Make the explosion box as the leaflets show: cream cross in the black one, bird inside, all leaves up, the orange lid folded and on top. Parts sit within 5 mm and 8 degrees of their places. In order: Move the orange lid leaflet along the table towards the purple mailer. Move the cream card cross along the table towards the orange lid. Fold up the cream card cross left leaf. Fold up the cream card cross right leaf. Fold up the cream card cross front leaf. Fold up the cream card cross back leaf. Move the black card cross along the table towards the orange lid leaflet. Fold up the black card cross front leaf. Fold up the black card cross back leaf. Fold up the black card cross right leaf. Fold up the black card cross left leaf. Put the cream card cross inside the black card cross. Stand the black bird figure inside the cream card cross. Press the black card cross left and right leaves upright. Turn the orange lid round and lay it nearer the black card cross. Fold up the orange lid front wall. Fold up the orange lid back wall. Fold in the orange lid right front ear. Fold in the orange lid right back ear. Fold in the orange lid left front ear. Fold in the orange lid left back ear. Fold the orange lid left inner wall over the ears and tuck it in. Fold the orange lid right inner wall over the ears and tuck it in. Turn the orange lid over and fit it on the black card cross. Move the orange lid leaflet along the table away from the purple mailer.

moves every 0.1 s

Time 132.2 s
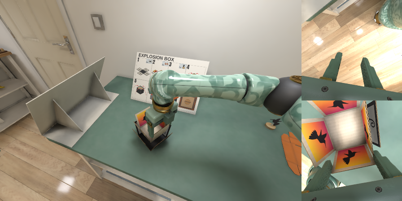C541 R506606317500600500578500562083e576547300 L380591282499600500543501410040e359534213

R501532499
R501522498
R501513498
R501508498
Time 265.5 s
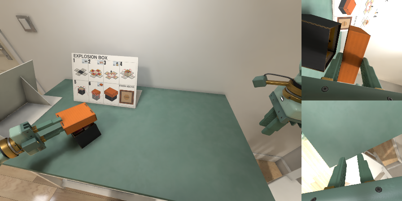C541 R585581301500600500542500591023e631538248 L408596321569508572504400507038e387603212

hold
hold
L499499500
hold
L499499500
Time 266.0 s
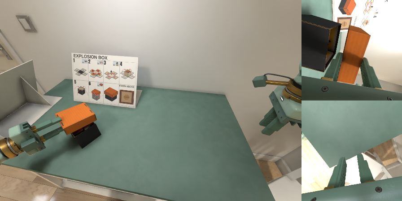C541 R585581301500600500542500591023e631538248 L408596321569508572504400507038e387603212

hold
hold
hold
L505499500499500506500
L510499499498499512500
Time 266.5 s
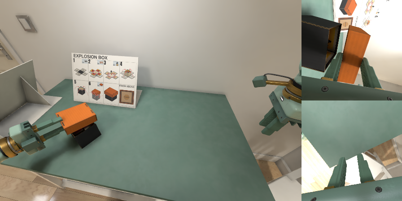C541 R585581301500600500542500591023e631538248 L409596321569512572510401508038e386602211

L509499500498500515500
L505501500499501513500
L502507501500501508500
L501512500
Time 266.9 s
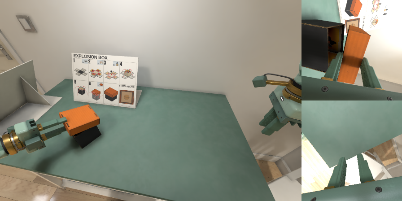C541 R585581301500600500542500591023e631538248 L411598321566524571525404509038e382598211

L499509502
L496503503
L494500504
L495500504499500499500
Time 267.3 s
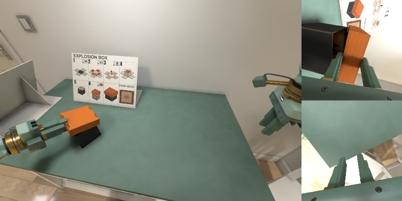C541 R585581301500600500542500591023e631538248 L410600323566523571524403509038e382599212

L497502502497499497500
L497504501495498494500
L498505499493498493500
L498504499493498493500
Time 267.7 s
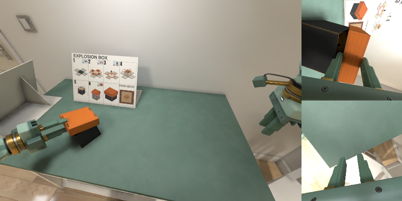C541 R585581301500600500542500591023e631538248 L409602323567524571516403518038e382598213

hold
L499501499499499498500
hold
hold
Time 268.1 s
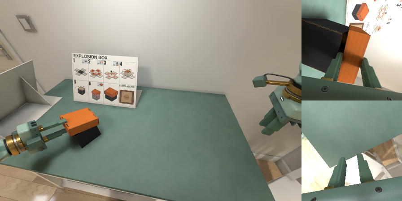C541 R585581301500600500542500591023e631539248 L408602323566523571513403520038e381598212

L499499497
L497499494
L496499492
L496500492
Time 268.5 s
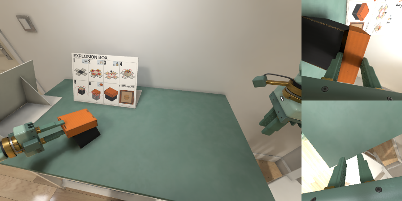C541 R585581301500600500542500591023e631538248 L407602321566523571513403520038e381598210

L496505494504500497500
L497509496507501494500
L499510498508500493500
L499509499507500493500
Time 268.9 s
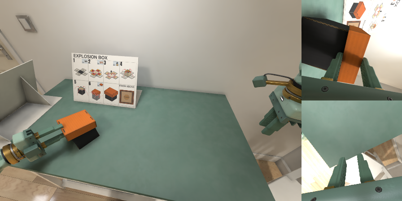C541 R585581301500600500542500591023e631538247 L406605319568513572506401512038e387603209

L500509500506500494500
L501508501505500495500
L501506500503500497500
hold
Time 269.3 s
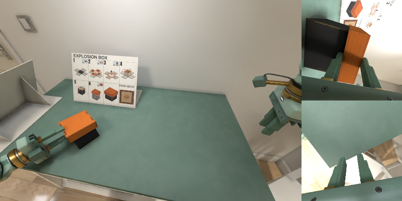C541 R585581301500600500542500591023e631538247 L406609319569502573499400505038e393607211

hold
hold
L500502500
L500504501
L501506501
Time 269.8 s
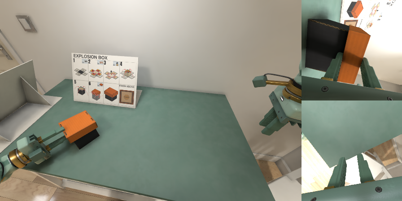C541 R585581301500600500542500591023e631538248 L406609320569503573499400505038e393607211

L501506500
L500507499
L500506499
L500505500
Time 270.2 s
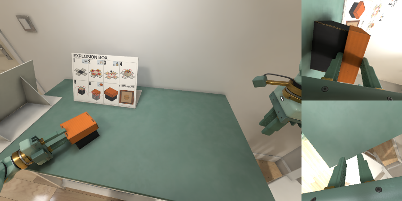C541 R585581301500600500542500591023e631538248 L406612320569502573499400504038e394608212

L500504500
hold
hold
hold
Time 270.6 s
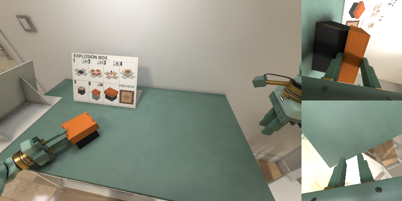C541 R585581301500600500542500591023e631539248 L406613320569501573498400503038e395609212

L500501499499500501523
hold
hold
L500500500
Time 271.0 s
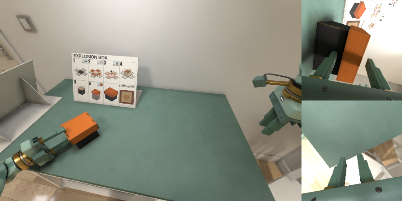C541 R585581301500600500542500591023e631538248 L406613320569502573499400504061e395608212

L496500495
L488499487
L480495479
L474488474
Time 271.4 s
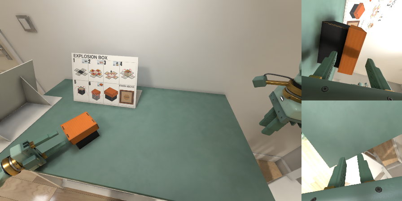C541 R585581301500600500542500591023e631538248 L402613315568503573499400504061e393607208

L477476476
L484464483e487486485
L490456489e487486489
L491454492
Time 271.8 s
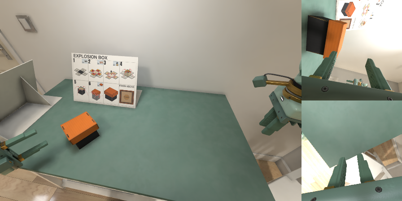C541 R585581301500600500542500591023e631538248 L394597306568503573500400504061e388600201

L492457492
L494464493
L496476496
hold
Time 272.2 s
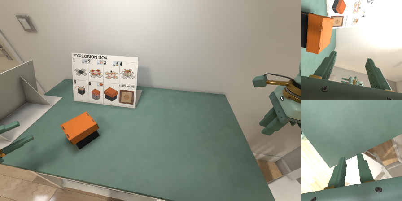C541 R585581301500600500542500591023e631538248 L392584304569503573500400504061e383595198

L500497499
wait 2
L500500500
hold
R500496499 L499496500
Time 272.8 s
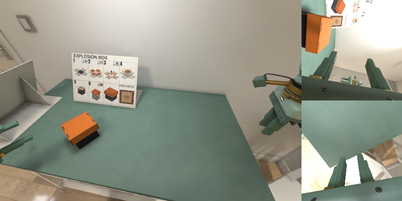C541 R585581301500600500542500591023e631538248 L392584304569503573499400504061e383595198

R500491499e500494499 L499491499e499492499
R500485499e499488499 L500485499e499486499
R500481499e499483498 L500481499e499481499
R500477499e498481499 L500477499e498479499
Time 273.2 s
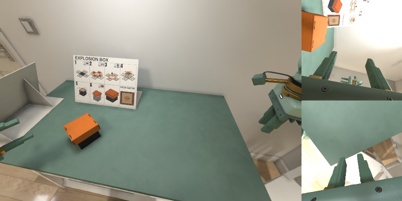C541 R585580303500600500542500591023e631539249 L391583306569502573499400504061e382595200

R500473500501500500500e498479499 L500473500e497477498
R500473500e498478499 L500473500e497477498
R500477499e498479499 L500477499e498478499
R500478499e498479499 L500478499e499479499
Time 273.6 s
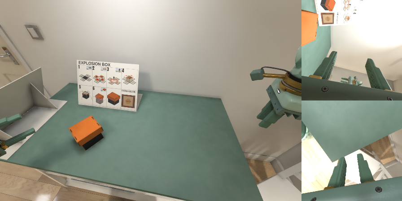C541 R585578307500600501542499591023e630540252 L391582310569503573499400504061e381594203

R500478500e498479499 L500478500e499479499
R500480500e498479499 L500480500e499479499
R500480500e498479499 L500480500e499479499
R500478500e498479499 L500478500e499479499
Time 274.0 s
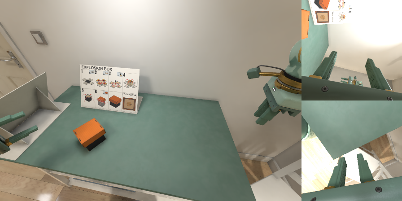C541 R585579310500600501542499591023e629540255 L391582313569502573499400504061e380595206

R500479499e498479499 L500479500e499479499
R500479499e498479499 L500479500e499479499
R500480500e498480500 L500480500e500480499
R500478500e498479500 L500478500e499479499
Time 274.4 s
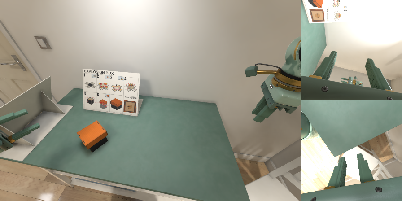C541 R585579313500600501542499591023e629540257 L391582315569503573499400504061e380595209

R500479500e498479500 L500479500e499479499
R500480500500500500500e498479500 L500480499e500480499
R500480500e498480500 L500480500e500480499
R500479500e499480500 L500480500e500479499
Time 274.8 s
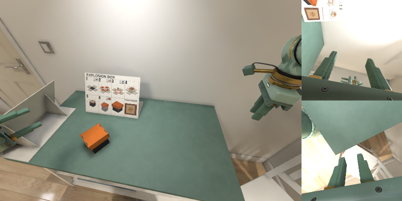C541 R585579315500600501542500591023e628540259 L391583317569503573499400504061e379595211

R500479500e499479500 L500479500e499478499
R500481500e499479500 L500480500e500479500
R500484500500500500500e499480499 L500484500e502481500
R500489500e499486500 L500490500e502486500
